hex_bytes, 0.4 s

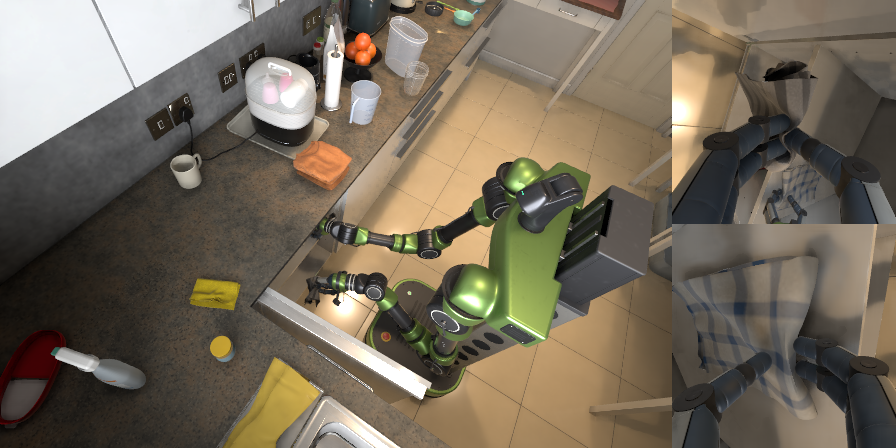R -5 1339 818, -48 82 30, 70 57 -43, 19, tips 0 -19 145, 12 17 146, -12 17 146. L 47 1209 485, -57 81 15, -78 -59 20, 0, tips 0 9 144, 12 -3 147, -12 -3 146. Base. Camera 1903, 7 84 54, 100 -9 0

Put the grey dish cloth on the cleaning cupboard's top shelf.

7FE8617B7800800800C828008008008007EB7FC8007EA801800800800800800800FFF800800800800800800800800800800800800
